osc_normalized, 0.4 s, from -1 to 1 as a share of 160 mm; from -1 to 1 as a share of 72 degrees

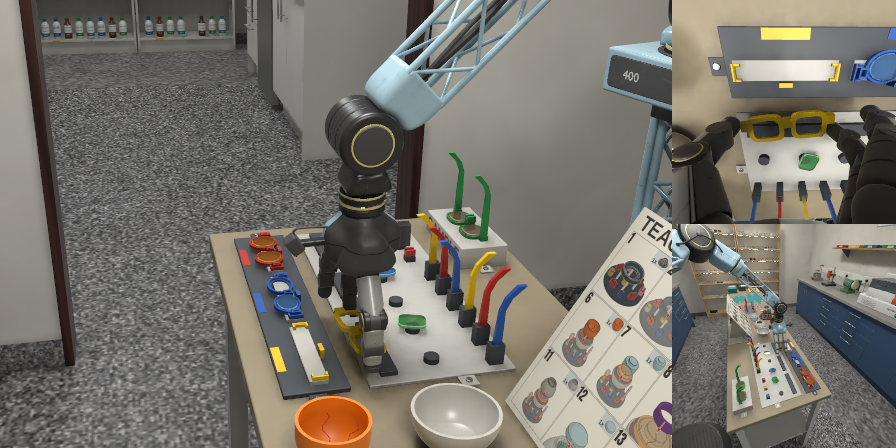R 822 97 45, -4 -1 -100, -33 -94 3, 117, tips 0 -72 176, 30 105 171, 0 69 178, -30 111 168. Base. Camera 1350 908 630, -47 -78 -41, -86 50 3

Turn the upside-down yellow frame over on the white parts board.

[-0.143, 0.044, -0.003, 0.016, 0.032, -0.079, -0.35, 0.000, 0.000, 0.000, 0.000, 0.000, 0.000, 0.000, 0.000, 0.000, 0.000, -0.038, 0.021, 0.000, 0.000, 0.000]
